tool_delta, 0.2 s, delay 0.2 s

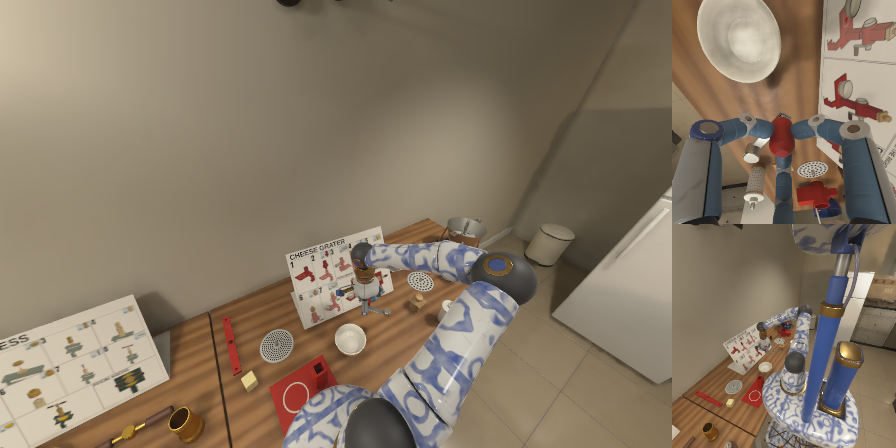R 111 689 495, 13 99 8, 20 -10 97, 20, tips 0 -21 132, 15 8 133, -15 8 131. Base. Camera 826, 0 57 82, 100 0 0

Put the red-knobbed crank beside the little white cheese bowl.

R462515567502500509485t500514490i483487484m511493494 B500500500
